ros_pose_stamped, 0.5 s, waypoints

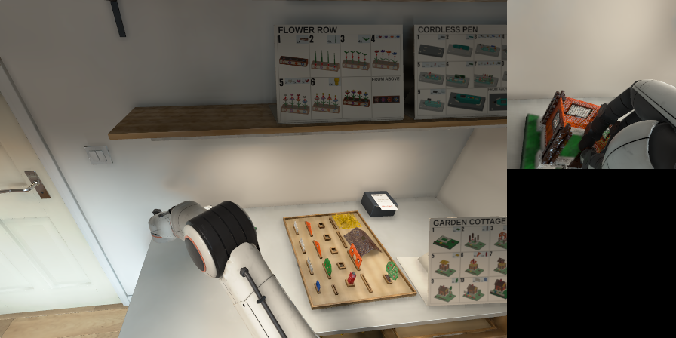R 739 269 63, 27 -11 -96, 62 -74 26, 0, tips 24 72 171, 32 89 177, 7 45 138, -13 47 96, -28 49 86. Base. Camera 31 150 823, 84 -7 -54, -9 -100 0
pose: {position: {x: 0.7390, y: 0.2686, z: 0.0627}, orientation: {x: 0.926, y: 0.348, z: 0.106, w: 0.100}}
gripper: {position: 0.0000}
thumb: {thumb_x: 0.0235, thumb_y: 0.0723, thumb_z: 0.1706}
index: {index_x: 0.0322, index_y: 0.0886, index_z: 0.1766}
middle: {middle_x: 0.0070, middle_y: 0.0453, middle_z: 0.1377}
ring: {ring_x: -0.0127, ring_y: 0.0472, ring_z: 0.0956}
little: {little_x: -0.0278, little_y: 0.0488, little_z: 0.0857}
base: {forward: 0.0000, left: 0.0000, turn_left: 0.000}

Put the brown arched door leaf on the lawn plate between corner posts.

pose: {position: {x: 0.7397, y: 0.2684, z: 0.0602}, orientation: {x: 0.926, y: 0.348, z: 0.102, w: 0.101}}
thumb: {thumb_x: 0.0154, thumb_y: 0.0837, thumb_z: 0.1646}
index: {index_x: 0.0306, index_y: 0.0798, index_z: 0.1737}
middle: {middle_x: 0.0076, middle_y: 0.0401, middle_z: 0.1312}
ring: {ring_x: -0.0135, ring_y: 0.0466, ring_z: 0.0947}
little: {little_x: -0.0269, little_y: 0.0495, little_z: 0.0851}
base: {forward: 0.0000, left: -0.0006, turn_left: 0.000}
